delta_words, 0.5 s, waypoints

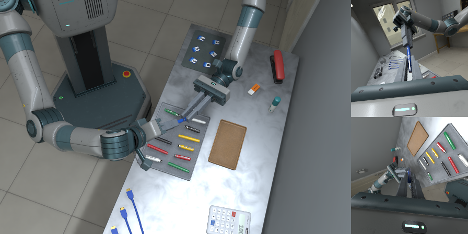R 47 1027 509, 61 58 54, -66 75 -5, 11. L 99 1065 558, -64 1 -77, -75 21 63, 12. Camera 1263, 5 89 46, 100 -6 0

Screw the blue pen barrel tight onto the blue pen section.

R up 1 away 1 tipaway 44 cw 41 tipleft 39 close 4 L right 0 close 12
